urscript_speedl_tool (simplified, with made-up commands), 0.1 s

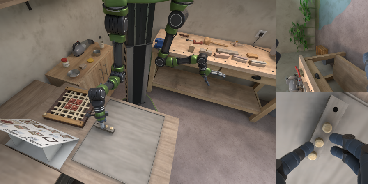R -198 789 411, -1 100 4, -19 -4 98, 25, tips 0 -22 145, 12 20 146, -12 20 146. L 688 734 799, 81 42 -41, -37 91 19, 126, tips 0 75 145, 12 -74 147, -12 -74 147. Base. Camera 882, 3 75 66, 100 -4 0

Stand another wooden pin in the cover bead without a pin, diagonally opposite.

right: speedl(in_tool([-0.019, 0.000, 0.033, 0.00, 0.00, 0.00]), a=5)
right: rq_move(204)
right: set_thumb([0.000, 0.000, 0.000])
right: set_index([0.000, 0.000, 0.000])
right: set_middle([0.000, 0.000, 0.000])
left: speedl(in_tool([0.000, 0.000, 0.000, 0.00, 0.00, 0.00]), a=5)
left: rq_move(0)
left: set_thumb([0.000, 0.000, 0.000])
left: set_index([0.000, 0.000, 0.000])
left: set_middle([0.000, 0.000, 0.000])
set_base([0.000, 0.000, 0.00])
